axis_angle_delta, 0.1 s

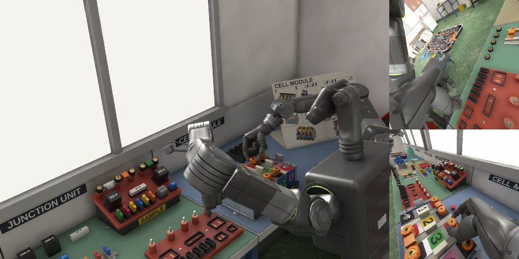R 445 -29 976, -34 49 -80, 82 58 0, 11, tips 15 29 124, 16 64 125, 6 45 62, -10 43 56, -22 42 51. L 329 330 1005, 0 0 -100, 83 -56 0, 20, tips 15 -22 124, 15 -71 126, 7 -43 74, -10 -40 66, -22 -39 59. Base. Camera -412 1020 1724, 68 -61 -41, -69 -72 -8

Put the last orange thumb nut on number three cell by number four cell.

right position: 0.0 0.0 -0.1; rotation: -0.09 0.01 -1.00 5.8; gripper: 0.0; thumb: 0.1 1.2 -0.3; index: 0.2 -1.2 -0.4; middle: 0.0 0.0 0.0; ring: 0.0 0.0 0.0; little: 0.0 0.0 0.0
left position: 0.0 0.0 0.0; rotation: -0.55 -0.83 -0.01 0.1; gripper: 2.0; thumb: 0.0 0.0 0.0; index: 0.0 0.0 0.0; middle: 0.0 0.0 0.0; ring: 0.0 0.0 0.0; little: 0.1 0.0 -0.1
base: 0.0 0.0 0.0
